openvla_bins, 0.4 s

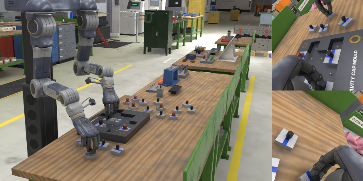R -187 245 1345, -2 96 27, 75 19 -64, 7, tips 15 35 124, 24 56 125, 7 58 125, -9 41 63, -21 39 57. L -146 130 1685, -3 98 21, -34 -20 92, 5, tips 15 -36 124, 24 -54 125, 6 -57 125, -10 -43 56, -22 -42 51. Base. Camera 640, 2 -96 -27

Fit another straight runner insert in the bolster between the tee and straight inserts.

128 126 127 128 128 128 0 128 129 128 128 127 128 128 128 128 128 129 125 128 128 126 128 129 128 128 128 128 0 128 130 129 128 127 129 128 128 128 128 128 128 128 128 128 128 128 128
